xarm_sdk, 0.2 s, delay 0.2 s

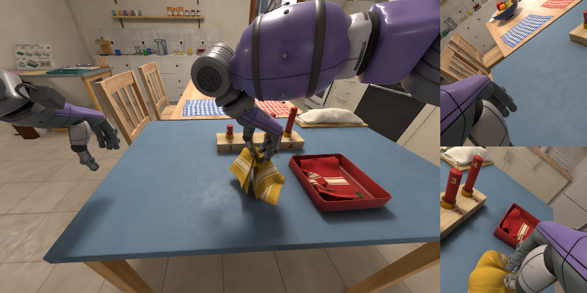R 540 -116 99, 0 0 -100, 1 -100 0, 1, tips 17 39 123, 22 55 126, 3 54 125, -13 49 122. L 524 248 123, 0 0 -100, -100 2 0, 60, tips 15 -10 124, 21 -84 126, 4 -84 125, -13 -85 121. Base. Camera 235 -4 336, 82 -4 -57, -5 -100 0
right.set_servo_cartesian([540.3, -115.9, 99.2, 179.9, -0.1, 0.3])
right.set_gripper_position(6)
right.move_thumb(16.8, 38.9, 123.4)
right.move_index(21.6, 54.8, 125.7)
right.move_middle(3.5, 54.2, 124.8)
right.move_ring(-12.9, 49.4, 121.9)
left.set_servo_cartesian([524.0, 248.3, 122.7, 179.8, 0.0, -91.1])
left.set_gripper_position(527)
left.move_thumb(15.3, -9.6, 124.1)
left.move_index(21.1, -84.2, 125.5)
left.move_middle(4.0, -84.1, 125.2)
left.move_ring(-12.7, -85.2, 121.4)
base.move(0.0, 0.0, 0.0)

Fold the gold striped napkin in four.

right.set_servo_cartesian([540.4, -78.2, 78.3, 180.0, -0.1, 0.3])
right.set_gripper_position(0)
right.move_thumb(16.6, 52.4, 117.9)
right.move_index(20.5, 44.0, 121.5)
right.move_middle(4.2, 51.1, 123.1)
right.move_ring(-12.8, 49.6, 121.7)
left.set_servo_cartesian([524.0, 248.4, 122.7, 179.8, 0.0, -91.1])
left.set_gripper_position(525)
left.move_thumb(15.4, -9.7, 124.1)
left.move_index(21.0, -83.8, 125.2)
left.move_middle(4.0, -84.4, 125.8)
left.move_ring(-12.7, -85.2, 121.3)
base.move(0.2, 0.0, 0.0)
